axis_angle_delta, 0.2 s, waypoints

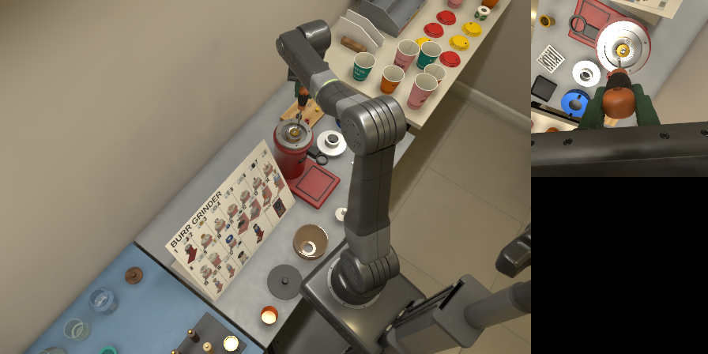R 539 -234 444, 0 1 -100, 76 64 0, 31. Base. Camera 37 448 1450, 32 -35 -88, -69 -73 3

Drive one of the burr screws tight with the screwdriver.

position: 0.0 0.0 -0.5; gripper: 0.0
base: 0.0 0.0 0.0
